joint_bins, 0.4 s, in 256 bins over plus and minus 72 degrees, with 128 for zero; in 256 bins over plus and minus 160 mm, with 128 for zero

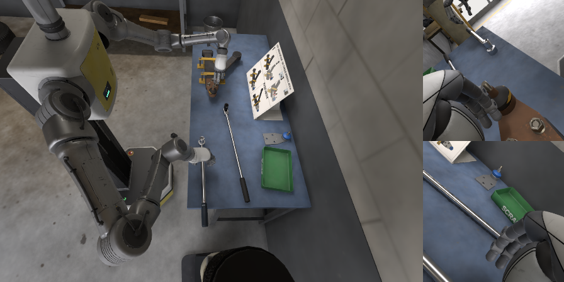R joints 43 70 -87 134 8 -63 90, 486 -226 146, 0 0 -100, 99 17 0, 43, tips 14 21 134, 25 81 135, 7 80 136, -11 81 131. L joints 33 38 -12 80 81 -100 -77, 616 341 132, 0 0 -100, 15 99 0, 41, tips 14 -22 134, 25 -80 136, 7 -79 135, -11 -43 71. Torso joints 872. Base. Camera 442 -614 1025, 10 49 -87, 99 -8 7

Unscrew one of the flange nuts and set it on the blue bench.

128 128 128 129 128 128 128 106 128 128 128 128 128 128 128 128 128 128 128 128 139 132 107 113 139 124 98 65 128 126 128 128 131 128 128 132 128 128 128 128 128 128 128 128
